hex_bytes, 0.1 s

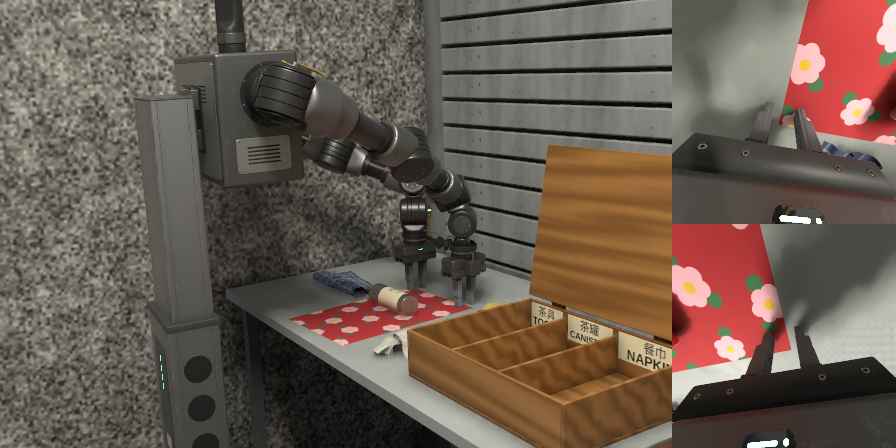R 295 626 1919, 0 100 0, 84 0 54, 30. L 188 626 2085, 0 100 0, -84 0 -54, 30. Base. Camera 639, -1 21 98, 100 6 0

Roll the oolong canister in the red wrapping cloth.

7FC7F3800800800800FFF80180F800800800800FFF800800800
